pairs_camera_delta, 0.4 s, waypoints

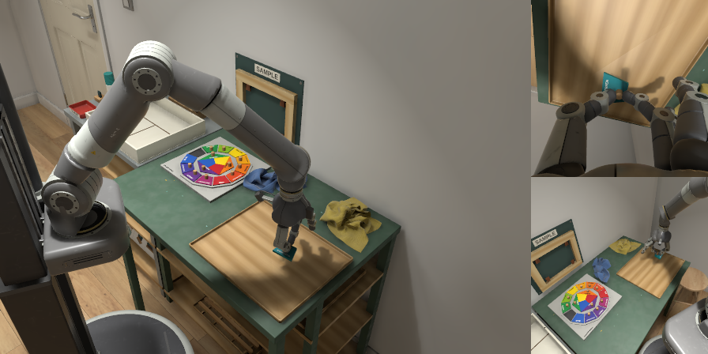R 66 185 1282, 0 79 61, 48 -54 69, 8, tips 0 -18 175, 30 96 176, 0 14 177, -30 96 176. Camera 1009, 2 -80 -60

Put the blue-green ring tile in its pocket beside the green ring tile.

position x=-59 y=-63 z=+81 rotation rx=-0.1 ry=+13.3 rz=+10.4 grip=-8 thumb thumb_x=+0 thumb_y=+9 thumb_z=-3 index index_x=+0 index_y=-1 index_z=+0 middle middle_x=+0 middle_y=-15 middle_z=-6 ring ring_x=+0 ring_y=-1 ring_z=+0
